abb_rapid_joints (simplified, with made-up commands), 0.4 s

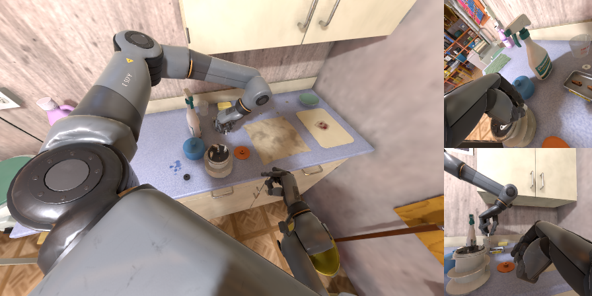R joints -18 34 -44 123 -16 -3 65, 404 17 140, 26 79 -55, 82 12 56, 0, tips 24 44 80, 23 47 124, 6 44 75, -13 40 67. L joints 86 57 -97 83 -91 103 -19, 515 247 164, 1 0 -100, 49 -87 0, 4, tips 17 -36 123, 24 -57 125, 6 -55 125, -14 -43 56. Torso joints 780. Base. Head 30 54. Camera 114 36 645, 51 29 -81, 50 -87 0
T_ROB_R: MoveAbsJ [-17.6,33.7,-43.7,123.3,-15.6,-3.0,64.9], v10, fine, tool0;
T_ROB_R: g_MoveTo 0.0;
T_ROB_R: Set_thumb [23.7,43.9,80.5];
T_ROB_R: Set_index [23.5,47.2,123.8];
T_ROB_R: Set_middle [5.6,44.0,75.1];
T_ROB_R: Set_ring [-13.1,40.2,67.0];
T_ROB_L: MoveAbsJ [86.4,56.7,-97.4,83.3,-90.8,103.1,-18.8], v10, fine, tool0;
T_ROB_L: g_MoveTo 3.9;
T_ROB_L: Set_thumb [16.6,-35.6,123.4];
T_ROB_L: Set_index [24.3,-56.5,125.2];
T_ROB_L: Set_middle [5.6,-55.4,124.9];
T_ROB_L: Set_ring [-13.6,-43.1,56.0];
Set_torso [780.1];
Set_base [0.0,0.0,0.0];
Set_head [30.0,53.9];

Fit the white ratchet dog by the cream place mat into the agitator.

T_ROB_R: MoveAbsJ [-17.6,33.6,-43.8,123.2,-15.6,-3.0,64.8], v10, fine, tool0;
T_ROB_R: Set_thumb [23.7,44.1,80.1];
T_ROB_R: Set_index [23.6,47.6,124.2];
T_ROB_R: Set_middle [5.6,43.3,75.0];
T_ROB_R: Set_ring [-12.6,39.7,67.2];
T_ROB_L: MoveAbsJ [84.5,63.1,-97.0,89.7,-65.9,101.6,23.1], v300, fine, tool0;
T_ROB_L: g_MoveTo 0.0;
T_ROB_L: Set_thumb [19.2,-54.5,116.5];
T_ROB_L: Set_index [23.4,-45.3,121.2];
T_ROB_L: Set_middle [5.6,-49.1,122.2];
T_ROB_L: Set_ring [-13.4,-43.2,56.0];
Set_base [-0.1,0.0,0.0];
